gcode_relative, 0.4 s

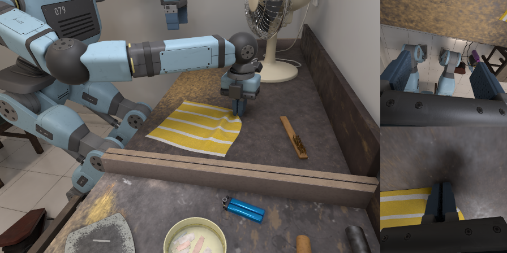R 796 -260 14, 0 0 -100, 98 -22 0, 3. L 563 -32 211, 0 0 -100, 0 -100 0, 94. Camera 836 -865 357, -25 80 -55, 96 25 -8

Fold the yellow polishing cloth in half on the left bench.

T1 G91 G1 X-36.3 Y8.0 Z38.6 A-0.7 B-3.4 C0.0 S6.2
